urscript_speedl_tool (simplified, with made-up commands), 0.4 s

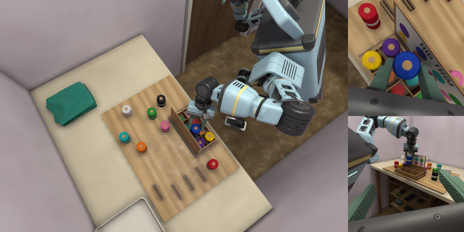R 317 808 873, -26 -2 -96, -92 -28 26, 110. L 112 892 264, -12 86 -50, -97 0 24, 44. Base. Camera 1051, 1 94 33, 100 -1 0

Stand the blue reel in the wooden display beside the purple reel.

right: speedl(in_tool([0.000, 0.000, 0.000, 0.00, 0.00, 0.00]), a=5)
right: rq_move(0)
left: speedl(in_tool([-0.046, 0.004, 0.087, -0.02, -0.02, 0.02]), a=5)
left: rq_move(175)
set_base([0.000, 0.000, 0.000])
